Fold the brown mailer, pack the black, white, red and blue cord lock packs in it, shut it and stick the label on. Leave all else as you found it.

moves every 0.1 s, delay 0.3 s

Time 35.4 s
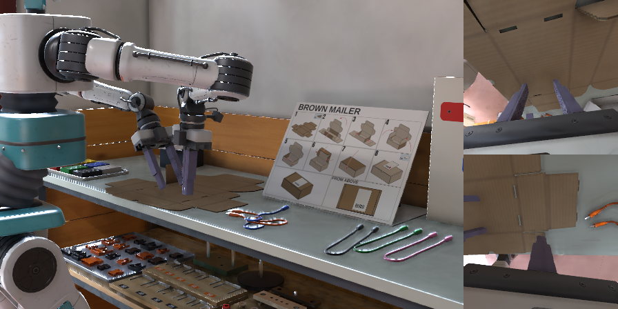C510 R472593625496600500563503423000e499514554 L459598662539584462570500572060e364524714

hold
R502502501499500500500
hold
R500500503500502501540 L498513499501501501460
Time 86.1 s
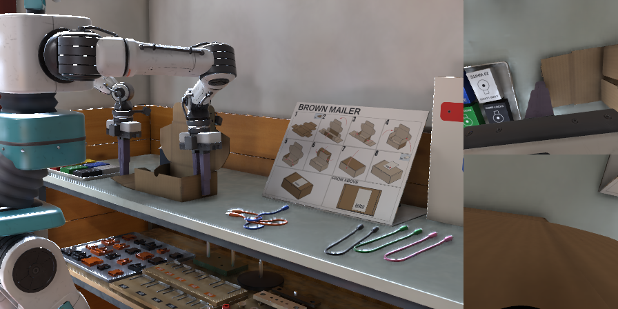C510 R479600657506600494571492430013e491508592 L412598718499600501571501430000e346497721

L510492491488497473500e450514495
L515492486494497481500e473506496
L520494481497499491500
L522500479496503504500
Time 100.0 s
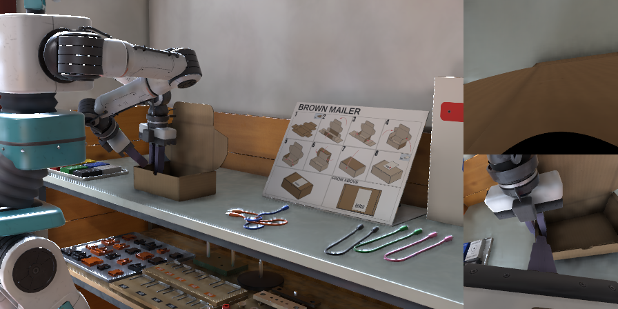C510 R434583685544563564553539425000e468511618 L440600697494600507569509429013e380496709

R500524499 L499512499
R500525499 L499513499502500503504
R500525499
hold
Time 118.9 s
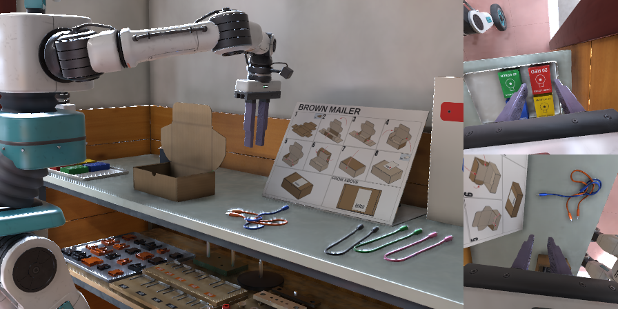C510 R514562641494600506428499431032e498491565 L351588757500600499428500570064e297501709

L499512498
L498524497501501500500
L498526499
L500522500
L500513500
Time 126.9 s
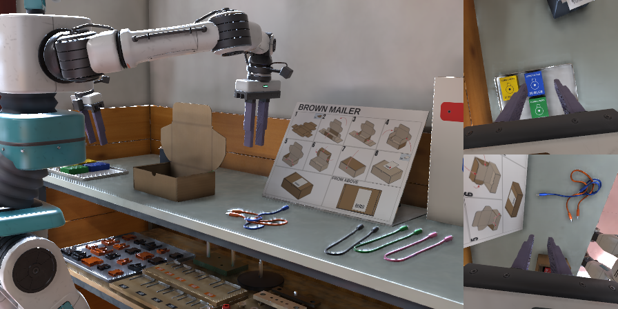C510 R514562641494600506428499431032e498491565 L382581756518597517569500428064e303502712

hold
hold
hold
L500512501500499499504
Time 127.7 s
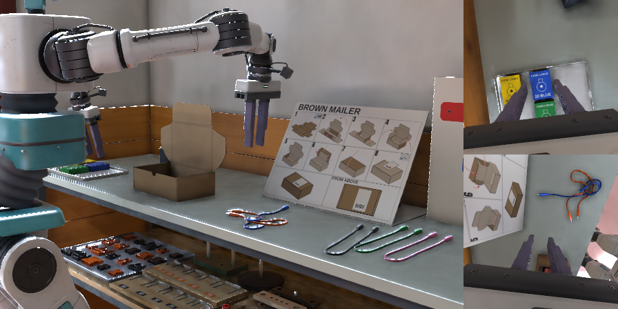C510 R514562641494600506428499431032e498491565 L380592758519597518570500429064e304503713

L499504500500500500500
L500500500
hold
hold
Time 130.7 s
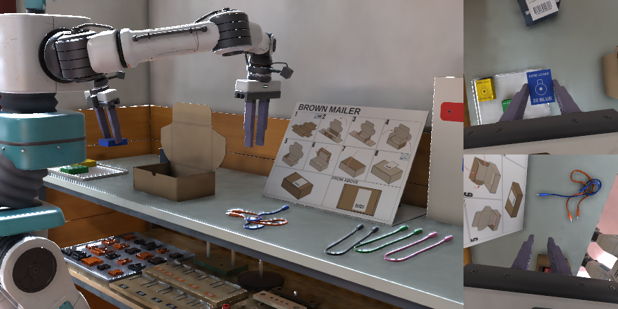C510 R514562641494600505428499431032e498491565 L405573730519596519569500428055e321495719

L542501452
L542501452499501499500e556495494
L543500452e559494488
L541504455500501500500
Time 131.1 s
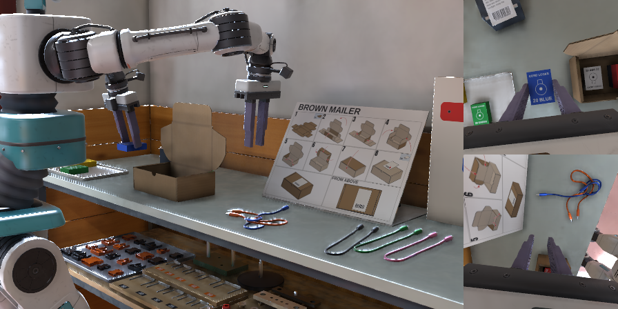C510 R514562641494600505428499431032e498491565 L425574708519596519568501427055e346493720

L537513459
L527525471499501499500
L512537486
L502539497
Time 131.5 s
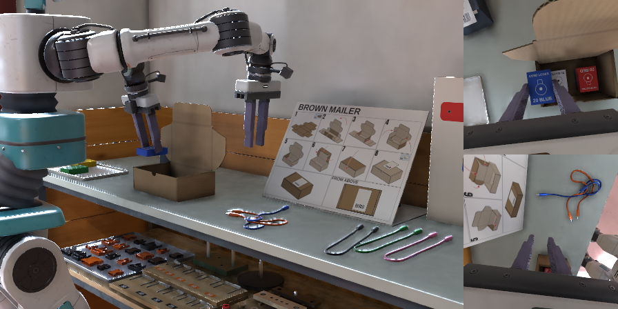C510 R514562641494600505428499431032e498491565 L443575687518597518568501426055e371493713

L500532501
L500520501
L499508500
hold
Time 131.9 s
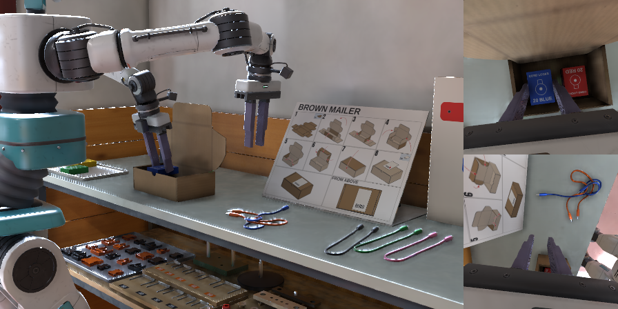C510 R514562641494600505428499431032e498491565 L448589682519597517567500426055e377500711

hold
L500501500500500500510
L500501500500500500509
hold
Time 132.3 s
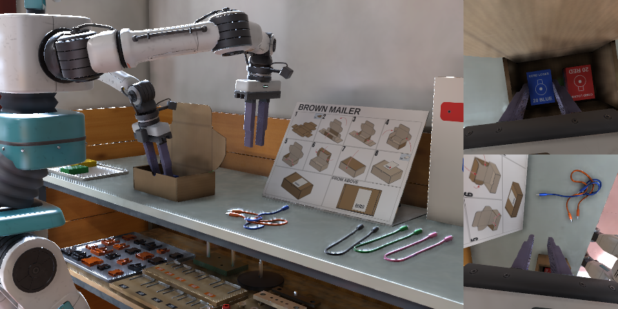C510 R514562641494600506428499431032e498491565 L448594682520597517567500426055e377503711

hold
R499500500 L500496500
R496500503500502500500 L499479499
R493499506500504500500 L498460499500499500500
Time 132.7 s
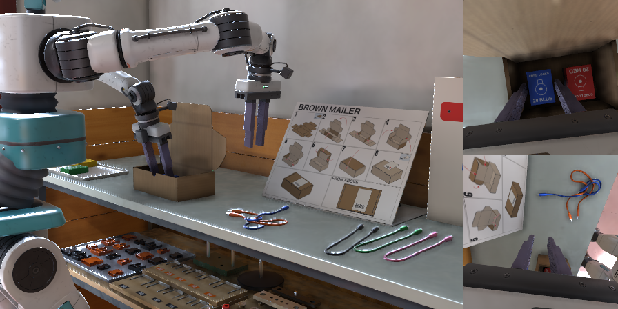C510 R514562641494600506428499431032e498491565 L448594682520597517567500426065e377504711

R491499507500504500500 L496452502499493500500
R490499508500504500500 L494453505497487501500
R490499508500504500500 L493462510494478501500e489480503
R491499507501504500500 L492472514492471500500
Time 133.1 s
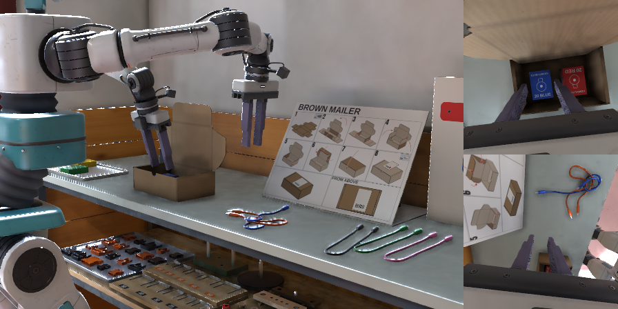C510 R512562643494600506425499434032e498491566 L447579682519597518570499429064e374496712

R491500507501504500500 L491480516492469500500
R491500507500504501500 L492484516492469501500
R490500508500504501500 L492486515492469501500
R491500507500504500500 L492486515492469500500
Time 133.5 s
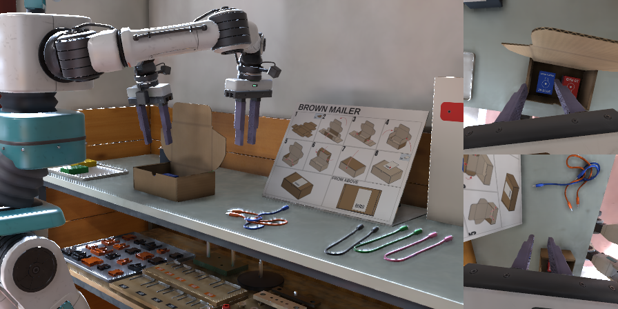C510 R507562646494600507421500439032e498490568 L443565687513598513592493462064e369490714

R491499507500504500500 L492485515492469500500
R491499507500504500500 L493485515492469500500
R491499507500504500500 L495486516492469500500e490494502
R491499507501504501500 L497487516492469500500
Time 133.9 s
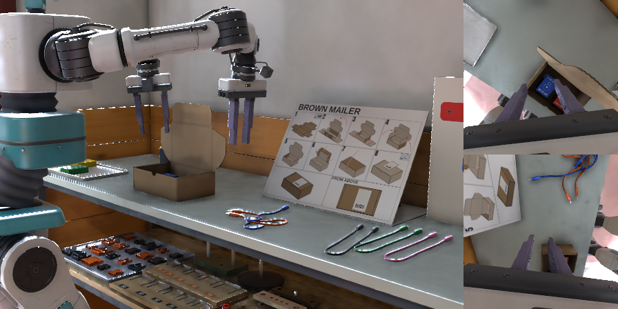C510 R503562649494600507417499444032e497490570 L440559694507600505599492511064e364489716

R491500507501504501500 L502490517493469500500
R491500507500504500500 L509493518495469501500
R491500507500504500500 L518497519496469502500
R491500507500504500500 L523501519498472501500
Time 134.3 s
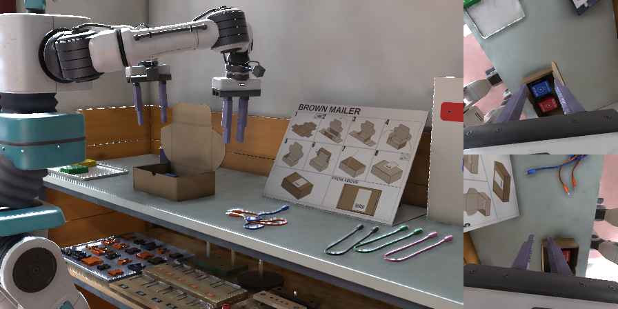C510 R499561652494599508414499449032e497490572 L439553701507600497582496557064e360487716

R495500504 L516502512499484500500
L506501504500495500500
hold
hold
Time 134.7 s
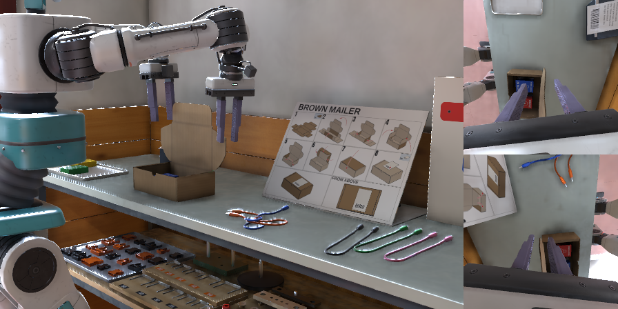C510 R496561655495600508411499454032e496489575 L447553709507600494555501584064e367488714

R496502505500502501500 L500507500500499500468
R491504509500503501500 L500513500500497500500
R490505511499503501500e496498512 L500516500500496500500
R491504511499503500500 L500516500500497500500
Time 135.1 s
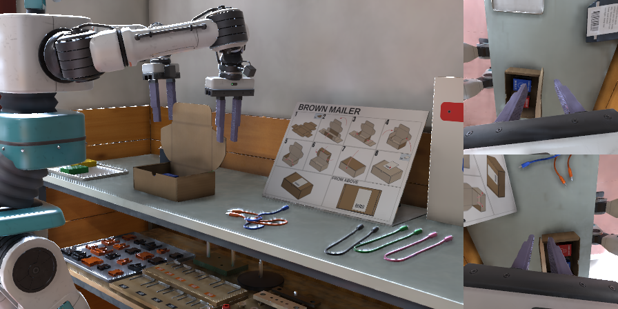C510 R495562656494599508411498455032e496489575 L447554709507600495553501585064e367488714

R490504511500504500500 L500516500499497500500
R491505510500506501500 L500515500499494500500
R494503507499517502500 L501510500499482501500
R497502503498529502500 L501505499498471502500
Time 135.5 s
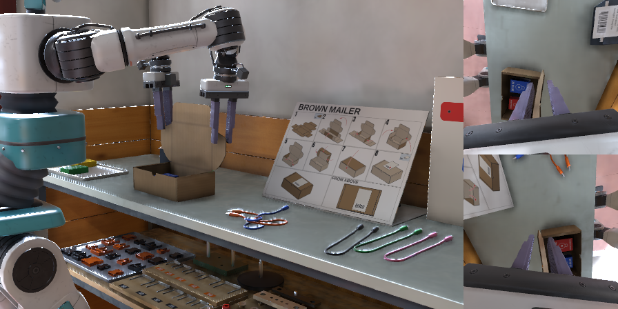C510 R491564661494600508408497460032e494489581 L447561709507600494549502587032e367491715

R499501501498534502500 L501501498498466502500e503494498
R498501500499535502500 L500501497498465502500
R496500499499536502500 L499500495498465502500
R494500497498536503500 L497500494498465502500
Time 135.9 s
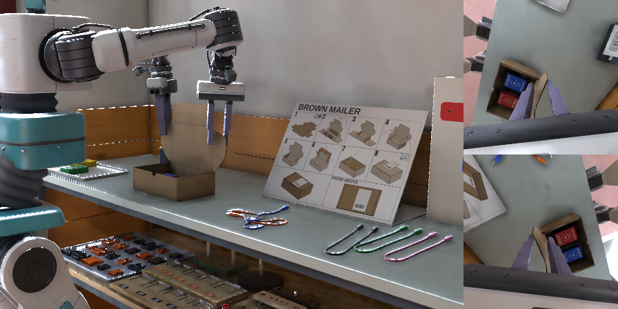C510 R489565663494600508400494497032e493489583 L447564708506600495512505599032e368491714

R492500497498535503500 L497500492497464502500
R491500498498535502500e498491500 L497500490497464502500
R487500501498534502500e496489504 L499500487498466502500
R483500504499530503500 L502500483497470502500
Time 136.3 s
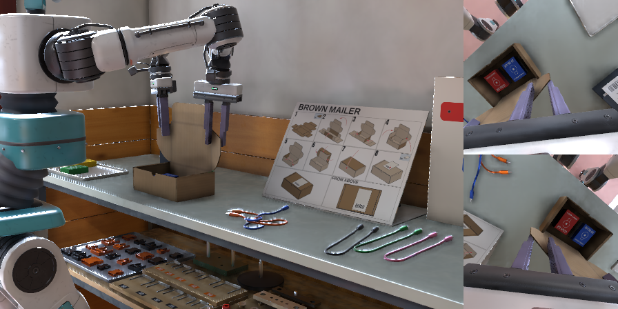C510 R487565662495599508413491549033e493487582 L446564706506600495459507591033e367490714

R478500508501517504500 L507499478497483500500
R479499511502502503500 L510498478497498498500
R499496502501494500500 L502496498499506498500
R519491491499491498500 L492491520502508500500
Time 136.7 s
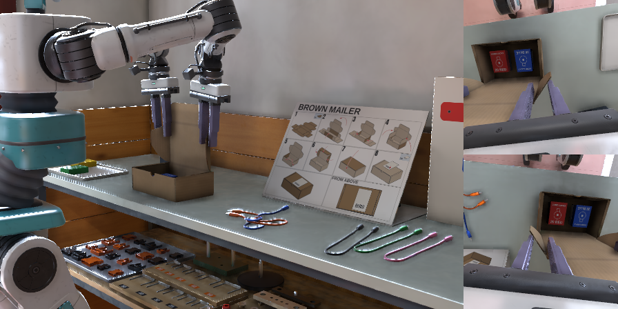C510 R480565663494599509441489580033e492483584 L447564699506600494426508566033e369488713

R521477489499490498500 L494475518503507501500
R513467491500487499500 L502459503504506499500
R510475489501479499500 L513454486509507496500
R512489485502472498500 L521458475513508494500
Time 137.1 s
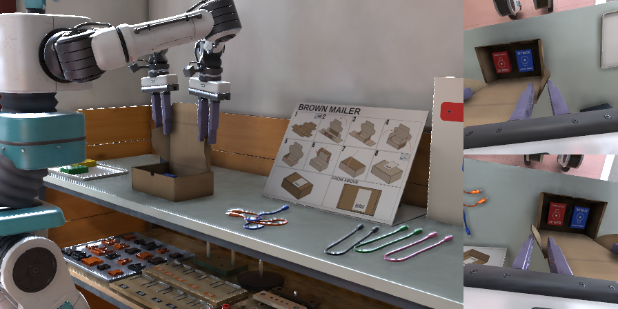C510 R483560661495600508431491572032e492482582 L446559702506600495432508573032e367486714

R513498483502469498500 L528463472514509494500e520470478
R512500484501468498500 L531468474513508495500
R513501485501468498500 L533479481509505496500
R514503487501468498500e504505488 L532490489
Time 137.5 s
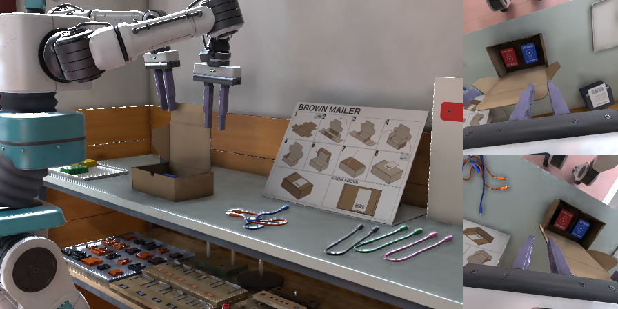C510 R489553655494599509409491540032e494482574 L454540693514598511442500582032e372474707

R515506488501468498500e503504490 L521497496501501499500
R516508490501468498500 L507500499
R516510492501468497500
R517512493501468497500
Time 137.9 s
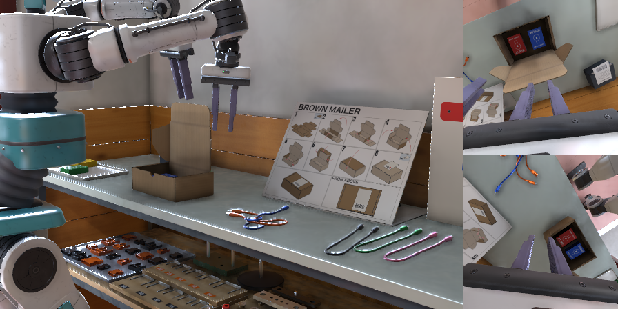C510 R495554649493599508401494492032e496484569 L467534688518597518446494584032e383470698

R518514494501467498500
R517513495501470498500
R511508497501482498500
R504503499500494499500
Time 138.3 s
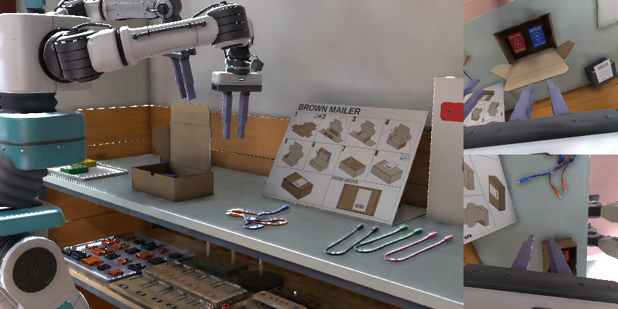C510 R502559646493600506416498445032e497489567 L467534688519596518446495584032e383470699

hold
R499500500
R499500500500500500500 L500502500
L498508498499500500500
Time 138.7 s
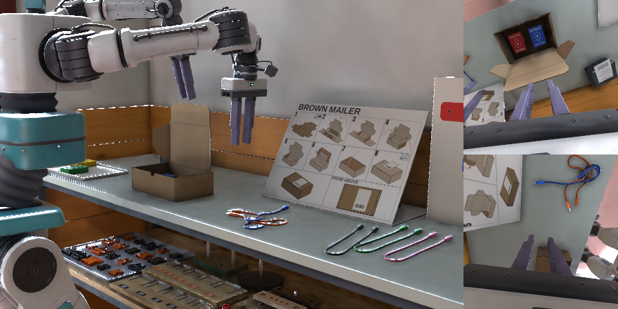C510 R505561645494600505426499432032e498490567 L467534688519596518446495584032e383470699

L495515496
L495515496
L495510495
L492511493
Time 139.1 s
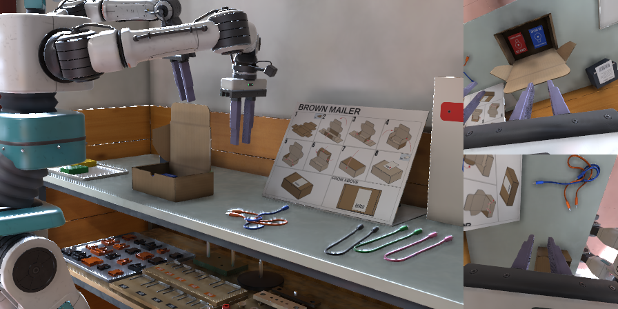C510 R505562645494600505427499432032e498490567 L466537687519597517446495584032e382472700

L490513491500500500500
L488515489501500499500
L487517488501500499500
L487521488501500499500
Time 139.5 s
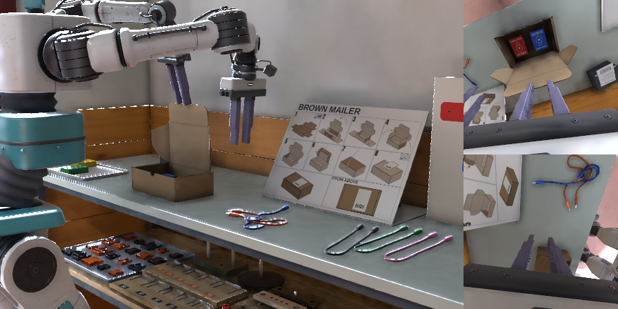C510 R505561645494600505427499432032e498490567 L463538684521596519446495584032e380471701

L487527488501500499500
L489530490503500497500
L492529492505500494500
L496529497507500492500
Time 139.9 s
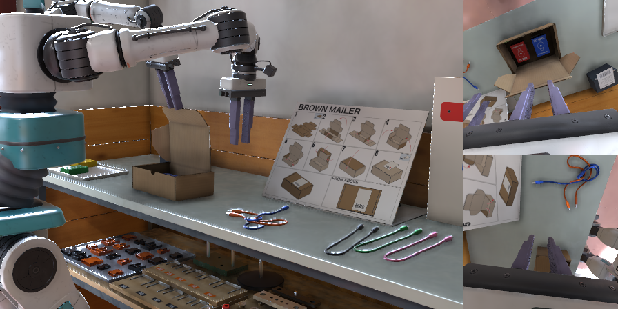C510 R505562645494600505426499432032e498491567 L457544679525594522446494584032e377470703

L501530501508500492500
L506529505508500492500
L506523506507500492500e511507496
L494507495502501498500
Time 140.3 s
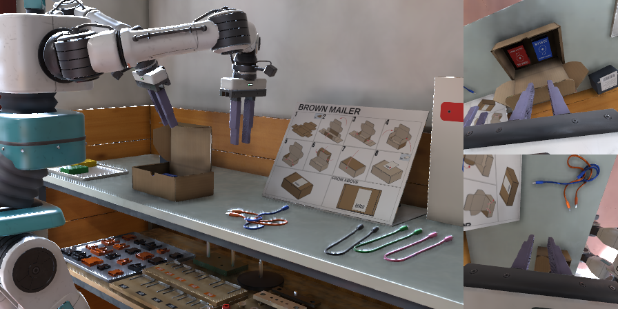C510 R505561645494600505426499432032e498490567 L455556677535588532445492583032e378473703

L480492485496503506500
R500500500 L472486493495512512500
L468487507497522515500
L468488516498528515500
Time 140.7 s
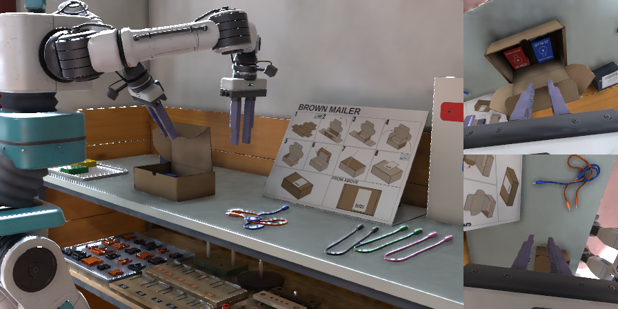C510 R505561645494600505426499432032e498490567 L452559675538586534446491584032e379473703

L471489519499529514500
L474491522500530513500
R500500501 L476494525500531513500
R495501505 L481499531499531512500
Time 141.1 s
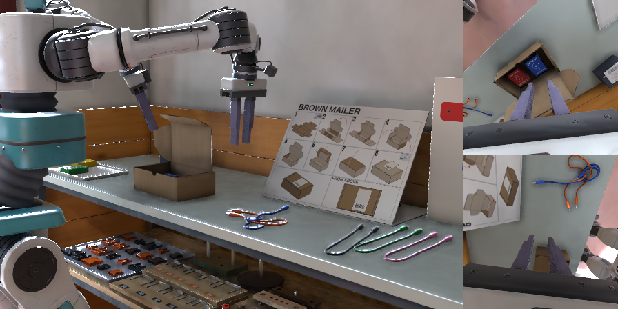C510 R505561645494600505427499432032e498490567 L438554680529594518485486598032e361472711

R491502510 L489504537498531511500
R489502512 L496510542498531509500
R489502511 L502514546498530508500
R489502511500501499500 L508516544497529507500
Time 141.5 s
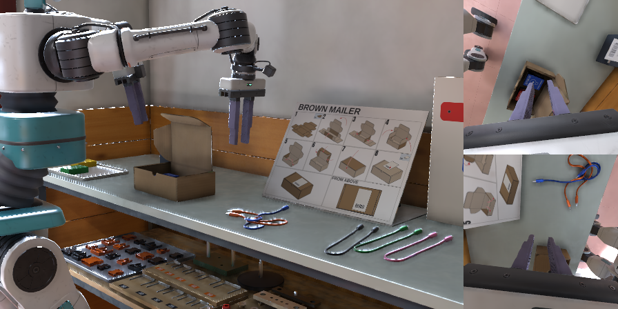C510 R503562647494600505426499432032e497490569 L430553694517598505533489594032e349478716

R489502512 L513516537498526506500e526511498
R489502512 L521516520499516504500
R490502510e497497510 L526513504500507501500
R494501506 L517508498
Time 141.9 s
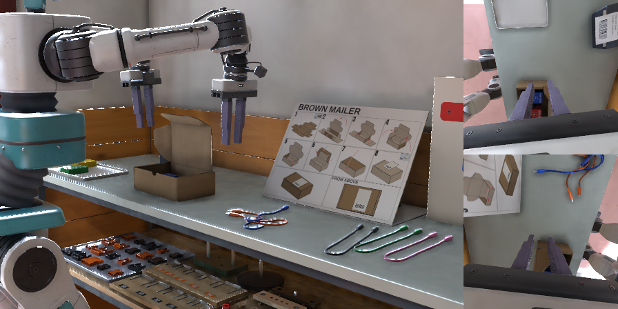C510 R498563653495600505426500433032e496490574 L433560713506600495570499571032e354485717

L506502499
hold
L500500499501500500500
L500500500
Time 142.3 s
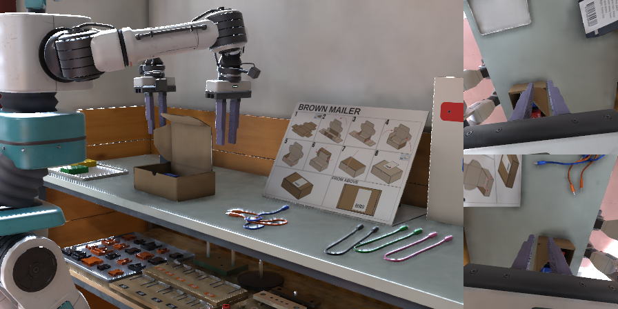C510 R495563655495600505426500433032e495489577 L440563714504600494574501567032e363487716

R499501500 L501500499
R492503503 L504502495
R484504506 L507505489
R480504505 L506505484
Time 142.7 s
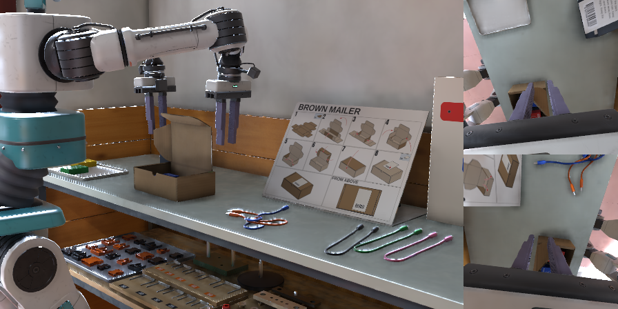C510 R495563655495600505426500433032e495490577 L440563713504600495574500567032e363487716

R479504504 L504504481
R480503506 L505503480
R482502509500501500500 L507501482
R484501509500504500500 L508500485499496500500
